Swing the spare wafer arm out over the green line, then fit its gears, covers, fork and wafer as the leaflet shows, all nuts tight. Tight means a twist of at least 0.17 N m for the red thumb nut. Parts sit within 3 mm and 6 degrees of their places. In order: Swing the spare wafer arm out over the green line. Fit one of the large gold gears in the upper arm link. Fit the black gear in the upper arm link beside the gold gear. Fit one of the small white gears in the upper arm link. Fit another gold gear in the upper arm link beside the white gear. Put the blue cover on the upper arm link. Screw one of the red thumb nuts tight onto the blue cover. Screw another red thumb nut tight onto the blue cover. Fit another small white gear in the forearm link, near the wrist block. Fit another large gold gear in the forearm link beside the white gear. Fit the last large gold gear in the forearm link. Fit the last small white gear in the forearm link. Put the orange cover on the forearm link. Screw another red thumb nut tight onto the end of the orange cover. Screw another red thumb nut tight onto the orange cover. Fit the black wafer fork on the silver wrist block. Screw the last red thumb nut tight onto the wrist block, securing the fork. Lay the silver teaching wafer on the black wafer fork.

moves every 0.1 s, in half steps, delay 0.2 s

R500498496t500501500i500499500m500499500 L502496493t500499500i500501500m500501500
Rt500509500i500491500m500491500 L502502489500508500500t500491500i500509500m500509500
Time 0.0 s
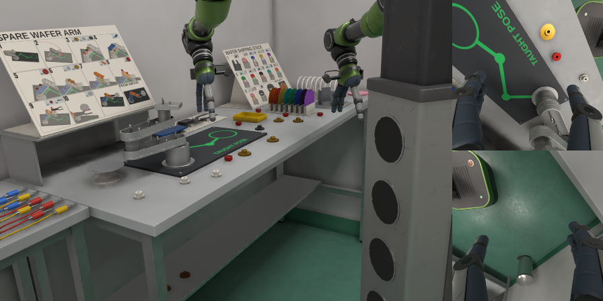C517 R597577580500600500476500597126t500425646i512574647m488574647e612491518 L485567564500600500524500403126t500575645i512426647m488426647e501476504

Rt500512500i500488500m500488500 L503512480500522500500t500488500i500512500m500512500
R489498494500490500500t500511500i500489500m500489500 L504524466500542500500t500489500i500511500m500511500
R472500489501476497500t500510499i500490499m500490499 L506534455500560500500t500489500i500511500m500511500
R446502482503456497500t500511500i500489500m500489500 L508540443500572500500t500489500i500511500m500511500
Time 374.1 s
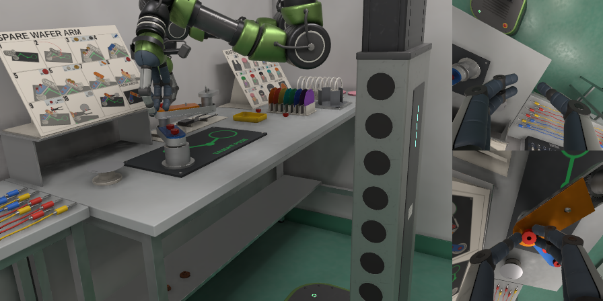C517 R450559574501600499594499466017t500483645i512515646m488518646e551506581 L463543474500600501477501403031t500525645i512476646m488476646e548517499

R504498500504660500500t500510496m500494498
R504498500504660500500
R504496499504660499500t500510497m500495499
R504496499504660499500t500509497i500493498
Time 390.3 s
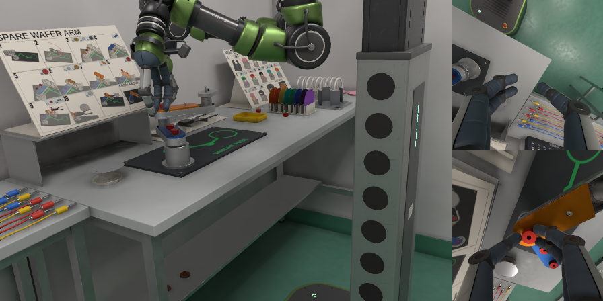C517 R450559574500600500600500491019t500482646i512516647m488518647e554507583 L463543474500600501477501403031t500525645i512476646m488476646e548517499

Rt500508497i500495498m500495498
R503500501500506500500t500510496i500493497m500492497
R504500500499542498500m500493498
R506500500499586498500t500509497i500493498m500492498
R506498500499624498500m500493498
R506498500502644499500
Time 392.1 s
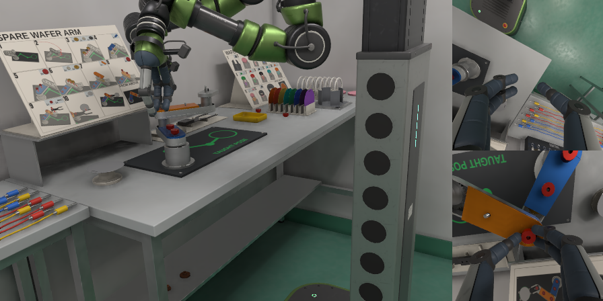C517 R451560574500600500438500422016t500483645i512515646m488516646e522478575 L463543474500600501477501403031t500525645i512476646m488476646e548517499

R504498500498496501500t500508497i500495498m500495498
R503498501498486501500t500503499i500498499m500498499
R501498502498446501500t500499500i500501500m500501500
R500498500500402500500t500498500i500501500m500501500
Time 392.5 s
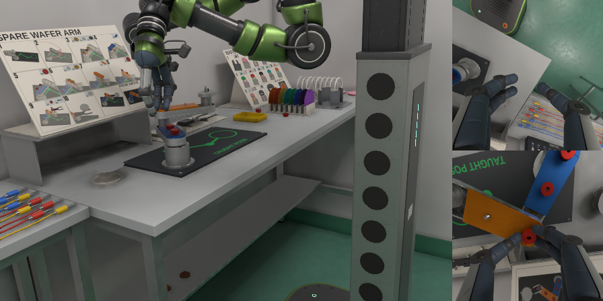C517 R451560574500600500438500422016t500483645i512515646m488517646e522479575 L463543474500600501477501403031t500525645i512476646m488476646e548517499

R501498502500368500500t500498500i500501500m500502500
R503498501501352502500m500501500
R503498503501348502500
R503498503503346503500
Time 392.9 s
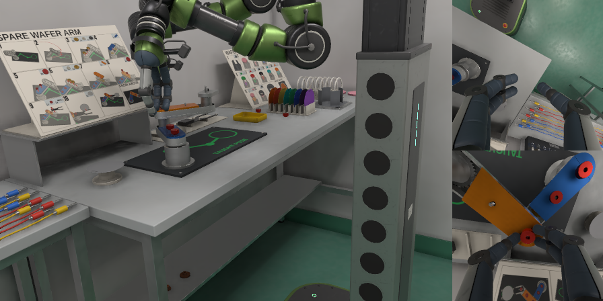C517 R450560574501600498483498401021t500480645i512517646m488518646e533491575 L463543474500600501477501403031t500525645i512476646m488476646e548517499

R503496503503344503500t500501500
R503496501501344504500
R503496501501346504500
R501498502500354506500
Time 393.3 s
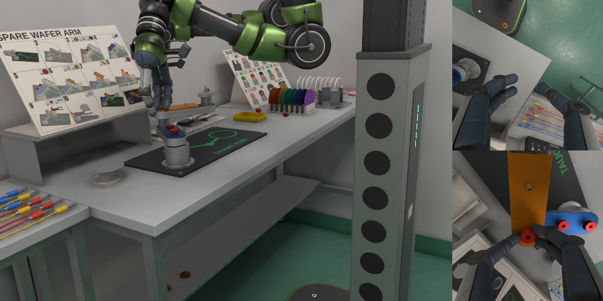C517 R450560574502600499563498422021t500480645i512517646m488518646e547503578 L463543474500600501477501403031t500525645i512476646m488476646e548517499

R501496502500392506500
Rt500502499
hold
R501498502499490503500t500501500
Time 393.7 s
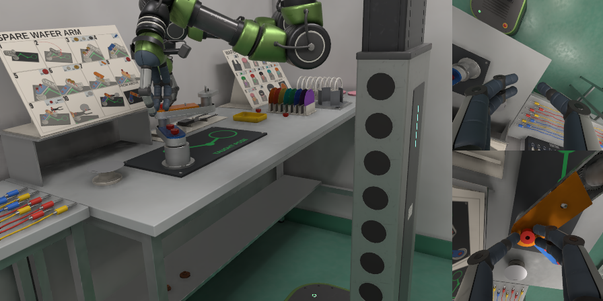C517 R450560574501600500599499484021t500480645i512517646m488518646e553507583 L463543474500600501477501403031t500525645i512476646m488476646e548517499

hold
hold
R503500501500500500500
hold
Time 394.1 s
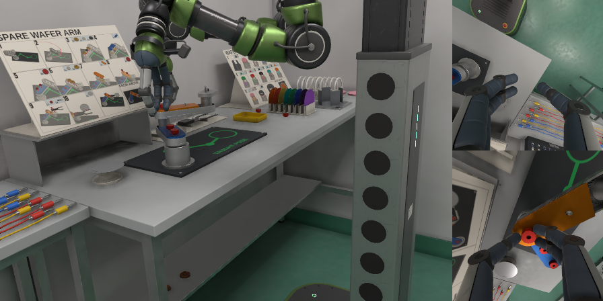C517 R450559574500600500600500491020t500481645i512518646m488518646e554507583 L463543474500600501477501403031t500525645i512476646m488476646e548517499

Rt500502501i500497500m500498501
R504498499t500504501i500495500m500497501
Rt500504500m500496500
Rt500502499i500498499m500499499
Rt500506497i500496498m500496498
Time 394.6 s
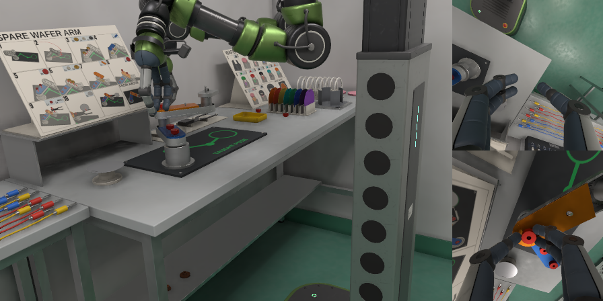C517 R450559574500600500600500491018t500482646i512516647m488518647e554507583 L463543474500600501477501403031t500525645i512476646m488476646e548517499

Rt500510495i500493496m500493497
R503498501500506500500i500492497
R504498500500542500500t500510496m500493498
R506498500500586500500
R506498500500624500500
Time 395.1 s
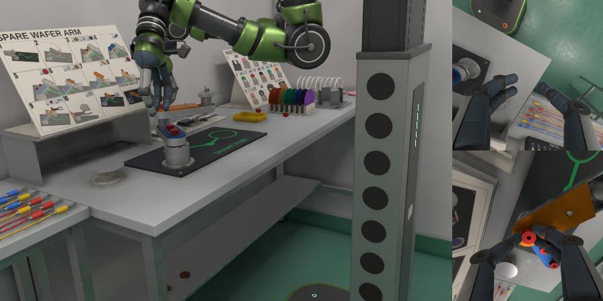C517 R450560574500600500599500486016t500483645i512515646m488517646e553507583 L463543474500600501477501403031t500525645i512476646m488476646e548517499

R506498500500646500500
R506498500503656501500
R506498500504658500500
R506498500504660500500
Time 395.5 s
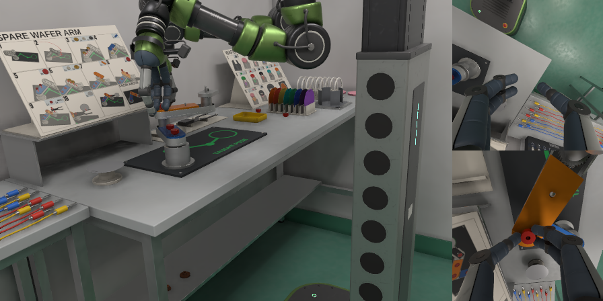C517 R450560574501600498566498425016t500482645i512514646m488516646e547503578 L463543474500600501477501403031t500525645i512476646m488476646e548517499

R506498500504660500500
R506498500504660499500
R506496500503656497500
R508496499503620497500
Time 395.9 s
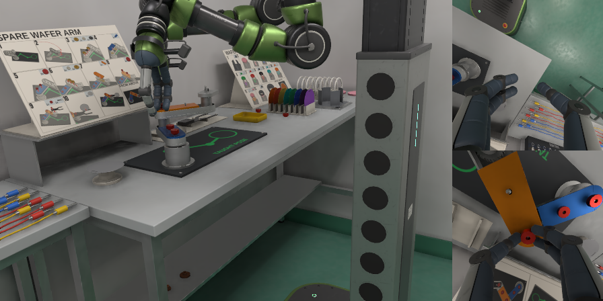C517 R451560574499600499485499401016t500482645i512514646m488516646e532491575 L463543474500600501477501403031t500525645i512476646m488476646e548517499

R509496501503574497500
hold
hold
hold
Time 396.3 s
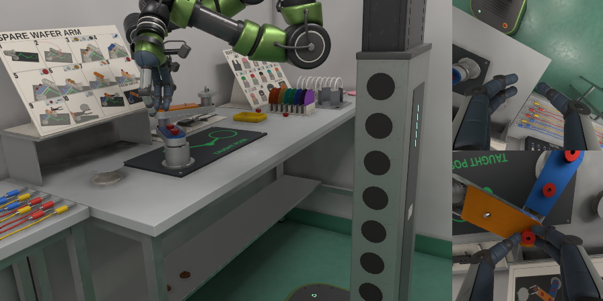C517 R451560574500600501438501422016t500482645i512514646m488516646e522478574 L463543474500600501477501403031t500525645i512476646m488476646e548517499

hold
R504496500499496498500t500509497i500494498m500494498
R503498501497486499500t500503499i500497499m500497499
R500498500497446499500t500499500i500500499m500500499
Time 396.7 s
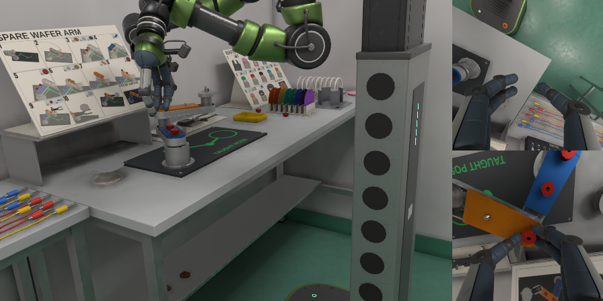C517 R451560574500600501437501422016t500483645i512515646m488517646e521478574 L463543474500600501477501403031t500525645i512476646m488476646e548517499

R500498500498402501500t500498500i500501500m500502500
R503498501498368501500i500501500
R503496503501352502500i500501500
R503496503501346502500
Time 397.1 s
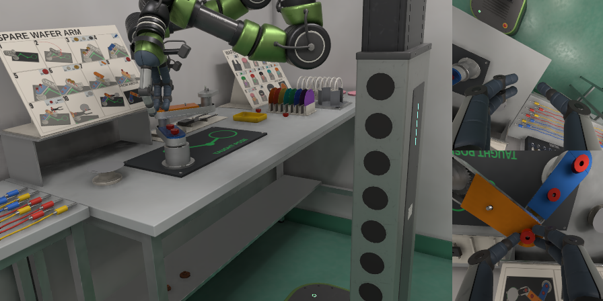C517 R450560574501600499473499404021t500479645i512516646m488518646e529487574 L463543474500600501477501403031t500525645i512476646m488476646e548517499

R503498501503344503500
R503498501501344504500
R503498501501346504500
R503496501501348504500
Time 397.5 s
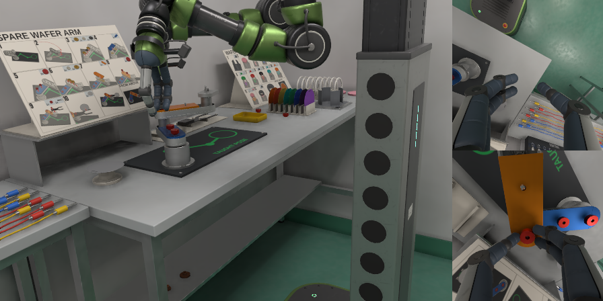C517 R450560574502600499554498416021t500479645i512517646m488518646e544501577 L463543474500600501477501403031t500525645i512476646m488476646e548517499

R501496502500354504500t500502499
R501496502500392504500
R499496503500436504500
hold
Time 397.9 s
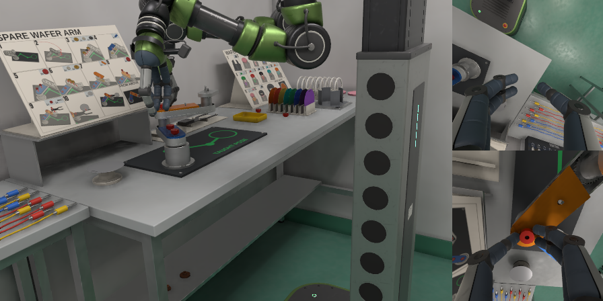C517 R450560574502600500598498479021t500480645i512517646m488518646e552506582 L463543474500600501477501403031t500525645i512476646m488476646e548517499

hold
hold
Rt500500501
Rt500501501i500501500m500498500
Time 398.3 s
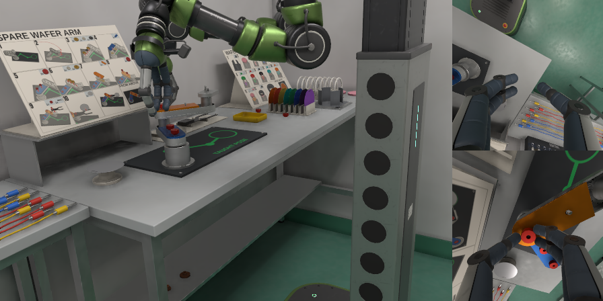C517 R450560574501600500600499491020t500481645i512518646m488518646e553507583 L463543474500600501477501403031t500525645i512476646m488476646e548517499

Rt500503501m500496501
Rt500504500
Rt500501500m500500499
Rt500504498i500497499m500497498
Rt500507497i500494499m500495497
R504500500500504500500t500509496i500493498m500493497
R506500500500540500500t500507498i500495499m500494499
R506500500500586500500t500506498i500496499m500495499
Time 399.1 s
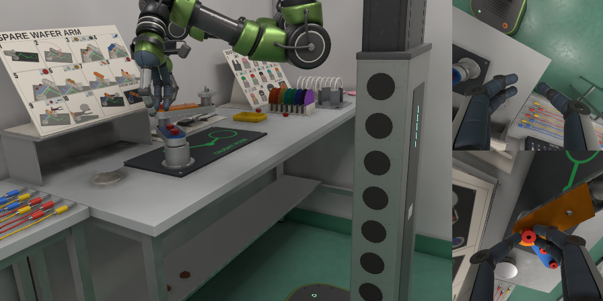C517 R450560574501600500600499490017t500483645i512517646m488517646e553507583 L463543474500600501477501403031t500525645i512476646m488476646e548517499

R506498500500624500500m500495499
R506500500500646500500t500508497i500496499m500495498
R504498500502656499500t500510496i500496499m500495498
R506498500503660501500t500511496m500494498
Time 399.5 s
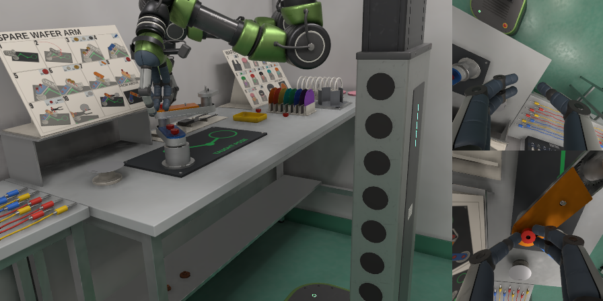C517 R450560574501600499586498449017t500482645i512515646m488515646e549504579 L463543474500600501477501403031t500525645i512476646m488476646e548517499

R506498500504660500500
R506498500504660499500i500496499
R506498500502660499500
R507498502501656497500
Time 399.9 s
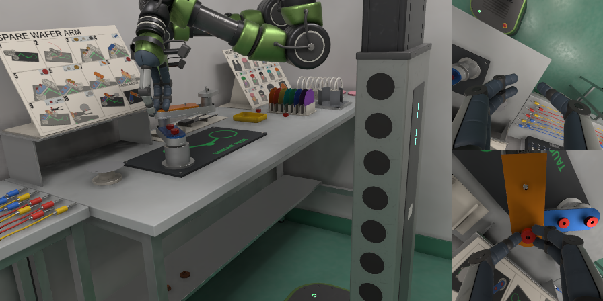C517 R450560574500600498518498402016t500482645i512515646m488515646e536494575 L463543474500600501477501403031t500525645i512476646m488476646e548517499

R507496502503620497500
R507496502503574497500
hold
hold
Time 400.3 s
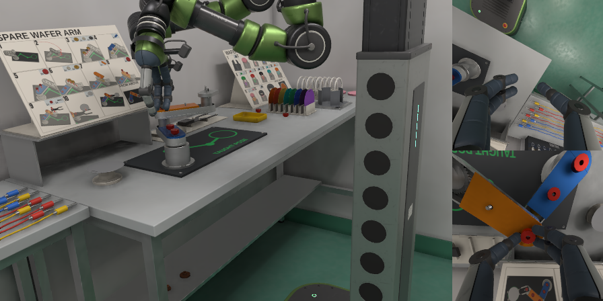C517 R451560574499600499444498417016t500482645i512515646m488515646e523480575 L463543474500600501477501403031t500525645i512476646m488476646e548517499

hold
hold
R504498500500496500500t500508497m500495498
R504498500500486500500t500503499i500498499m500498499
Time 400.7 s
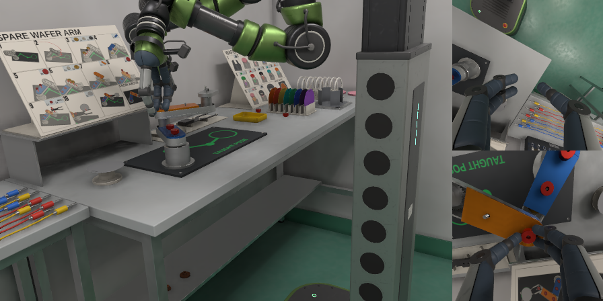C517 R451560574500600500437499422016t500483645i512516646m488516646e522478575 L463543474500600501477501403031t500525645i512476646m488476646e548517499

R503498501500448500500t500499500i500501500m500500499
R503498501500408500500t500498500i500502500m500501500
R503498501501374502500i500501500
R503498503503360501500
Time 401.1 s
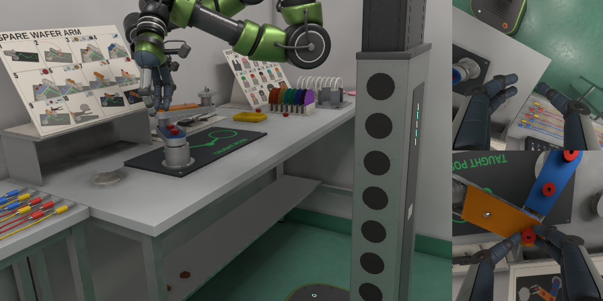C517 R451560574500600499449499414018t500481645i512517646m488516646e526483575 L463543474500600501477501403031t500525645i512476646m488476646e548517499

R503498503503354501500m500501500
R503496503503352501500
R503496501503352503500
R503498501501352504500
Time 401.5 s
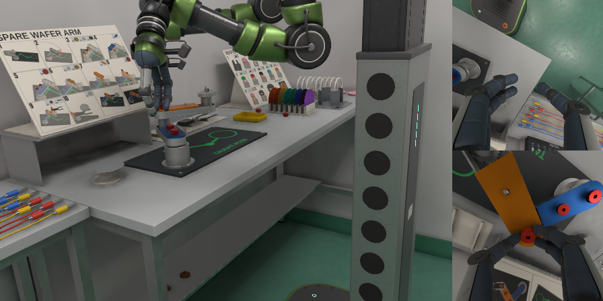C517 R450560574501600498521498402020t500480645i512518646m488517646e540497576 L463543474500600501477501403031t500525645i512476646m488476646e548517499

R503498501501352504500
R503498501501360504500
R501496502502398506500
hold
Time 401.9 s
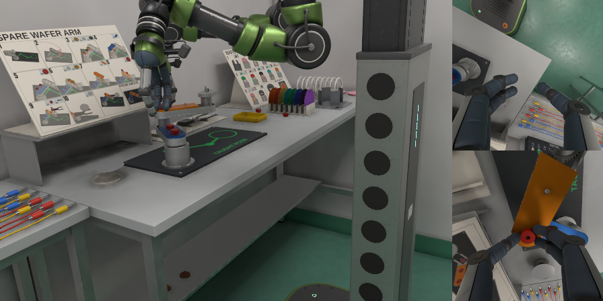C517 R451560574502600499585498448021t500480645i512518646m488518646e551505581 L463543474500600501477501403031t500525645i512476646m488476646e548517499

R501498502500476504500
hold
R503498501
hold
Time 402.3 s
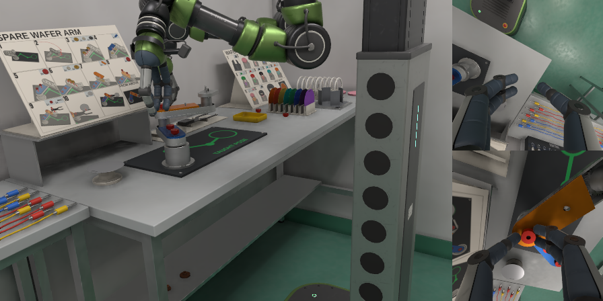C517 R450560574500600500598500480021t500480645i512518646m488518646e553507582 L463543474500600501477501403031t500525645i512476646m488476646e548517499

Rt500502501i500497501m500502501
Rt500503501i500496501
Rt500504500i500495500
Ri500497498m500497499
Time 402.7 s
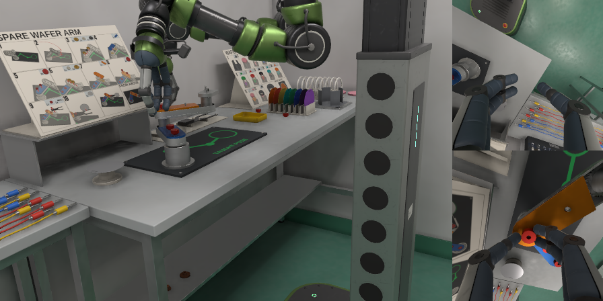C517 R450560574499600500598501481020t500481646i512517647m488519647e554507582 L463543474500600501477501403031t500525645i512476646m488476646e548517499

Rt500511495i500491496m500490497
Rt500518491i500486493m500485494
R503498501500502500500i500486494m500487495
R504498500500514500500t500514493i500488495m500489496
R504496500500532500500t500514494
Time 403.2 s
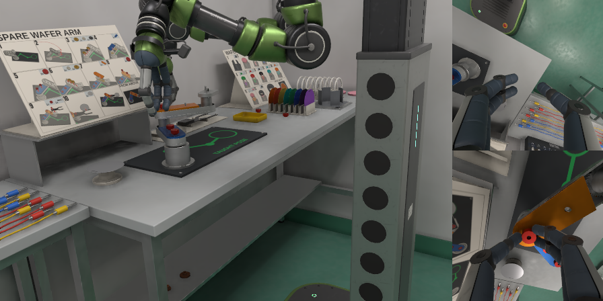C517 R450560574499600500598501480015t500484644i512515646m488517646e553507582 L463543474500600501477501403031t500525645i512476646m488476646e548517499

R504498500500556500500
R504498499500574500500t500515494i500488496
R504496499500578500500t500518492i500487495m500487495
R504496499502574499500t500520491i500485494m500485494
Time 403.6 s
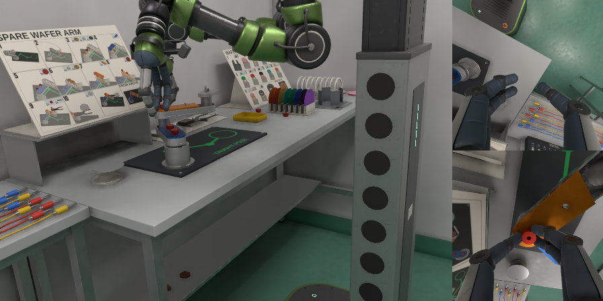C517 R450560574500600500593500462015t500484644i512514646m488517646e552506581 L463543474500600501477501403031t500525645i512476646m488476646e548517499

R504496499502568499500t500521490i500485494m500484494
R503496497503566501500
R501496497501566502500
R501496497501566502500
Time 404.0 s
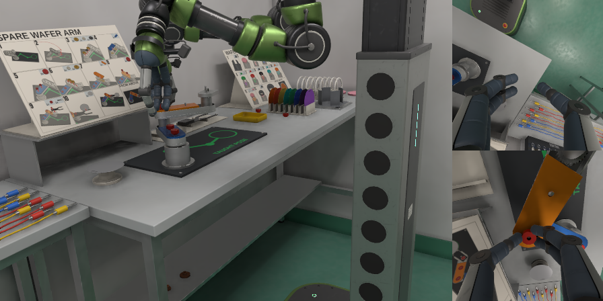C517 R451560574501600500571500429014t500484644i512513645m488516646e547503578 L463543474500600501477501403031t500525645i512476646m488476646e548517499

R501496497500564500500
R501496497500564500500
R501496497500564500500
R501496497500564500500
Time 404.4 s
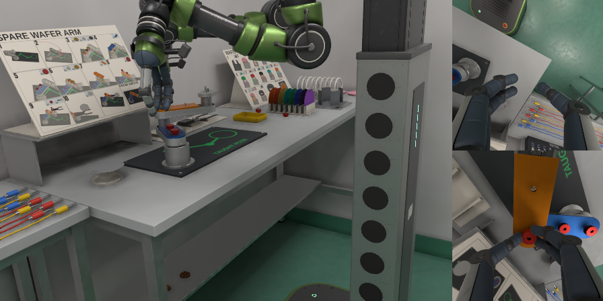C517 R451560574500600500542500409014t500484644i512513645m488517646e542499576 L463543474500600501477501403031t500525645i512476646m488476646e548517499

R501496497502552499500
R499496498502540499500
R499496498501530502500
R499496498501526502500
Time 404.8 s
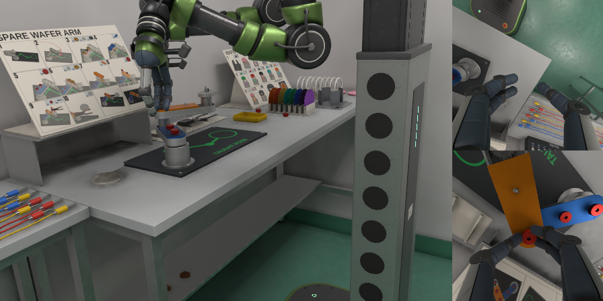C517 R451560574501600500512500401013t500484644i512512645m488517646e536494575 L463543474500600501477501403031t500525645i512476646m488476646e548517499

R499496498501524502500
R499496498500522500500
R497496499500522500500
R503498501500494500500
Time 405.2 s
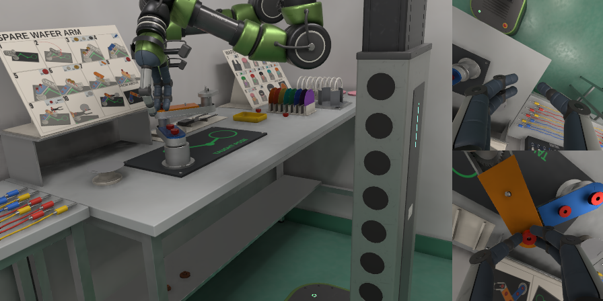C517 R451560574501600501498501400013t500484644i512512645m488517646e534492574 L463543474500600501477501403031t500525645i512476646m488476646e548517499

hold
hold
hold
Rt500520491i500488495m500483493
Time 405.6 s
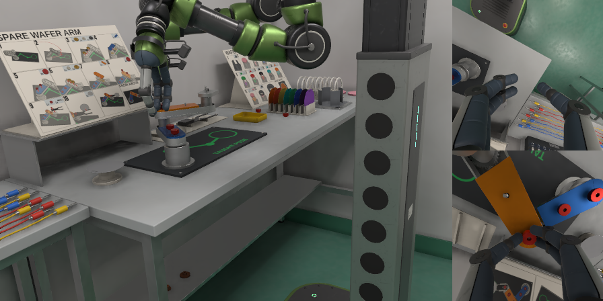C517 R451560574501600501499501400013t500484644i512512645m488517646e534493574 L463543474500600501477501403031t500525645i512476646m488476646e548517499

Rt500511495i500493497m500490496
R502498499t500501500i500499500m500499500
Rt500499500i500501500m500501500
Rt500498500i500502500m500502500
Rt500497500i500503500m500503500
Rt500497500i500504500m500504500
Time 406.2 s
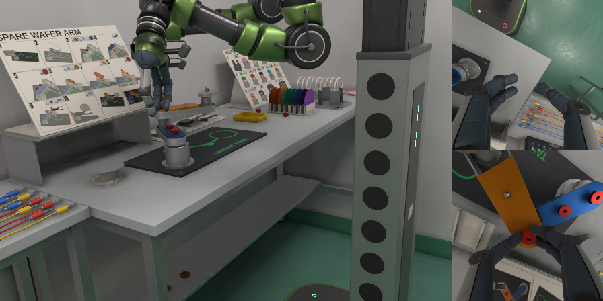C517 R451560574501600501500501400018t500482644i512514646m488519646e535493574 L463543474500600501477501403031t500525645i512476646m488476646e548517499

Rt500497500i500504500
Rt500499500m500501500
hold
Rt500499500i500504500m500501500
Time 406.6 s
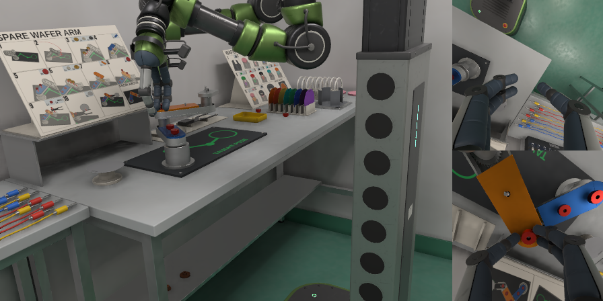C517 R451560574501600501500501400024t500479644i512518646m488522646e534493574 L463543474500600501477501403031t500525645i512476646m488476646e548517499

Rt500498501i500505501
Rt500497501
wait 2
Ri500501500
hold
R503488501
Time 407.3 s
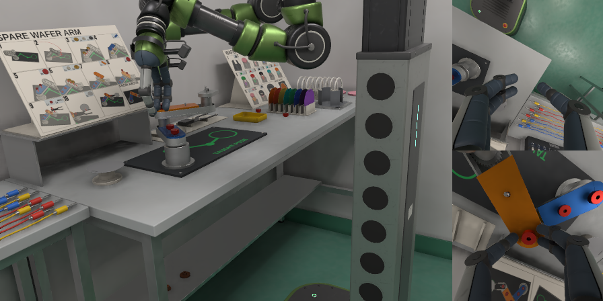C517 R451560574501600501500501400030t500476645i512523647m488523646e534493574 L463543474500600501477501403031t500525645i512476646m488476646e548517499

R503470501
R509456512500502500500
R520452529500506500500
R535462559500510500500
R555480594500516500500
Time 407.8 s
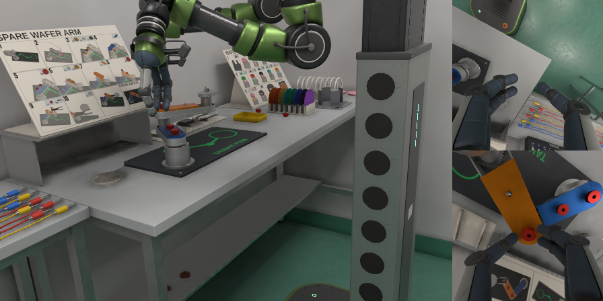C517 R451556575501600501499501400030t500476645i512523647m488523646e536494575 L463543474500600501477501403031t500525645i512476646m488476646e548517499

R571498623500520500500
R581512640500522500500
R585522645500524500500
R586528647500524500500
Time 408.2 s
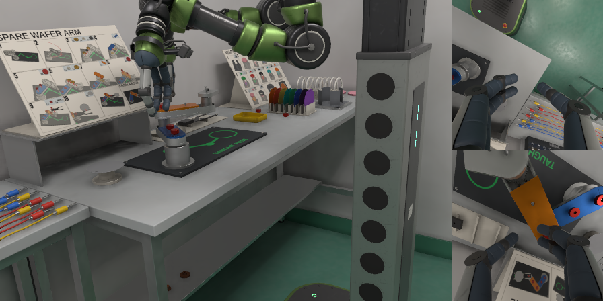C517 R459553589501600501491501400030t500476645i512523647m488523646e545502583 L463543474500600501477501403031t500525645i512476646m488476646e548517499

R587532644500524500500
R587536644500524500500
R589538644500524500500
R591538643500524500500
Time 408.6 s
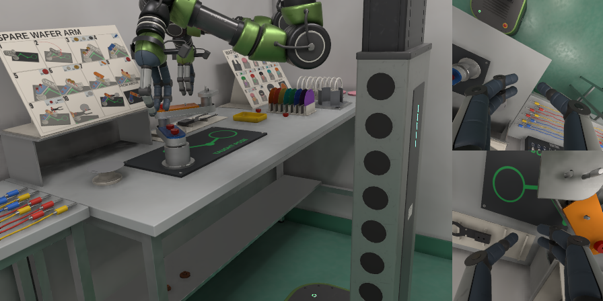C517 R472557613500600500478500402030t500476645i512523647m488523646e555508592 L463543474500600501477501403031t500525645i512476646m488476646e548517499

R593540642502522499500
R592540640503522501500
R592540640503522501500
R592540640502522499500
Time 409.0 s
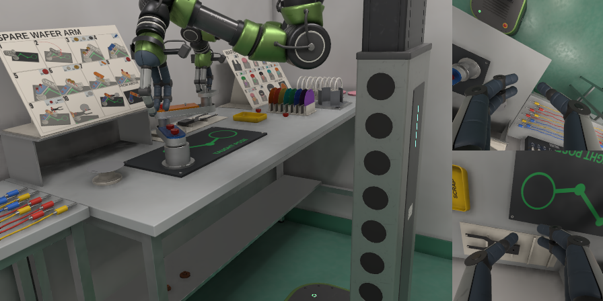C517 R486564636500600500466500406030t500476645i512523647m488523646e564512598 L463543474500600501477501403031t500525645i512476646m488476646e548517499

R592540640500522500500
R594542640500522500500
R594542640500524500500
R595542637503524501500
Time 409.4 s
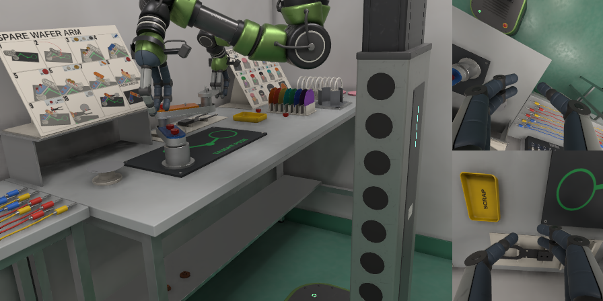C517 R500570658500600499455500411030t500476645i512523647m488523646e569512604 L463543474500600501477501403031t500525645i512476646m488476646e548517499

R595540637503524501500
R597540636503524501500
R595538631502524499500
R593538621502524499500
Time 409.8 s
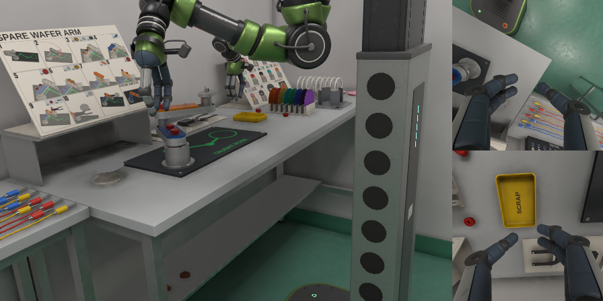C517 R514577680500600499443499418030t500476645i512523647m488523646e570511612 L463543474500600501477501403031t500525645i512476646m488476646e548517499

R583532605502522499500
R570526582502518499500
R555518560502514499500
R541512540
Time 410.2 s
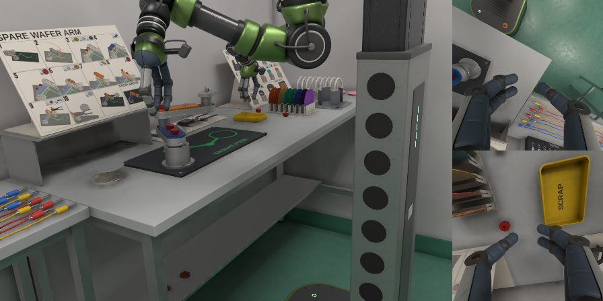C517 R528583699500600499433499425030t500476645i512523647m488523646e570508622 L463543474500600501477501403031t500525645i512476646m488476646e548517499

R527506526503506501500
R516504513
R509500507
R505500502500502500500
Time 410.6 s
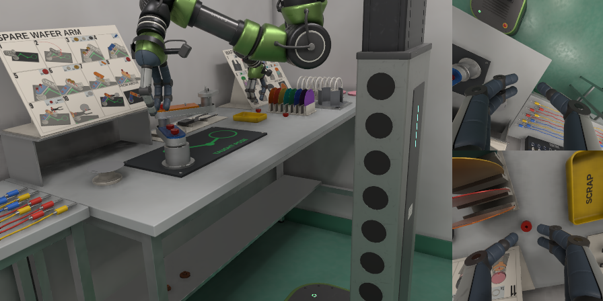C517 R534585706500600500430500429030t500476645i512523647m488523646e571506626 L463543474500600501477501403031t500525645i512476646m488476646e548517499

hold
hold
hold
hold
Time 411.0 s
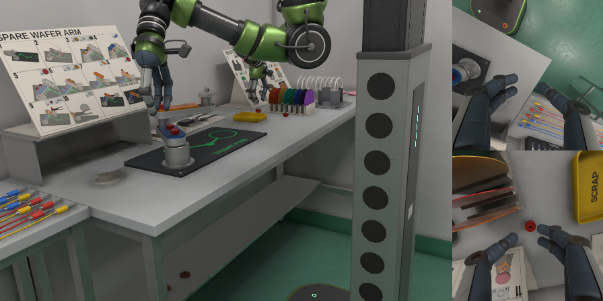C517 R535586707500600500429500430030t500476645i512523647m488523646e571506626 L463543474500600501477501403031t500525645i512476646m488476646e548517499

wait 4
R499498498
hold
hold
R496512495t500501500i500498500m500499500
R494524496t500505499i500496499m500497500
R494538496t500501500i500499500m500499500
R497544497t500499500
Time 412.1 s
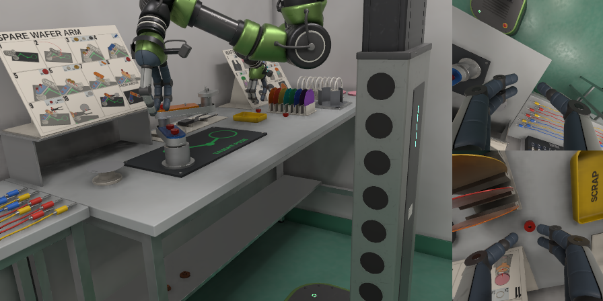C517 R534587706500600500429500430028t500477645i512522646m488522646e570505627 L463543474500600501477501403031t500525645i512476646m488476646e548517499

R499542496t500498501
R501536497
R501526497
R503518497
